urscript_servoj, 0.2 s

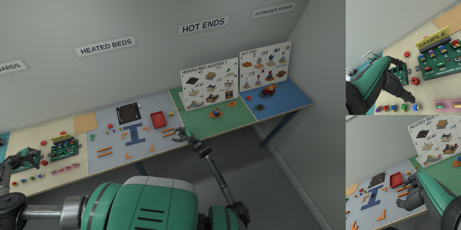R joints 25 24 -33 114 40 -50 63, 495 47 123, 0 85 -52, 100 0 0, 25, tips 15 19 124, 15 74 125, 6 44 75, -10 40 67, -21 39 60. L joints 53 115 -88 68 134 -28 -19, 208 821 83, 0 1 -100, -72 -70 0, 96, tips 15 12 123, 23 -104 125, 6 -106 126, -10 -40 66, -21 -39 59. Torso joints 275. Base. Camera 26 -66 1061, 54 14 -83, 20 -98 -3
servoj([0.4435, 0.4148, -0.5727, 1.9889, 0.7037, -0.8740, 1.1003]) # right
rq_move(190) # right
set_thumb([0.015, 0.019, 0.124]) # right
set_index([0.015, 0.074, 0.125]) # right
set_middle([0.006, 0.044, 0.075]) # right
set_ring([-0.010, 0.040, 0.067]) # right
set_little([-0.021, 0.039, 0.060]) # right
servoj([0.9257, 2.0019, -1.5411, 1.1886, 2.3461, -0.4800, -0.3271]) # left
rq_move(0) # left
set_thumb([0.015, 0.012, 0.123]) # left
set_index([0.023, -0.104, 0.125]) # left
set_middle([0.006, -0.106, 0.126]) # left
set_ring([-0.010, -0.040, 0.066]) # left
set_little([-0.021, -0.039, 0.059]) # left
set_torso([0.275])
set_base([0.000, 0.000, 0.0000])

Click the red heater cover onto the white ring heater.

set_thumb([0.014, 0.019, 0.125]) # right
servoj([0.9282, 1.9988, -1.5450, 1.1861, 2.3474, -0.4783, -0.3290]) # left
rq_move(7) # left
set_thumb([0.015, 0.002, 0.126]) # left
set_index([0.023, -0.101, 0.126]) # left
set_middle([0.006, -0.104, 0.126]) # left
set_little([-0.022, -0.039, 0.060]) # left
set_base([0.000, 0.000, -0.0001])
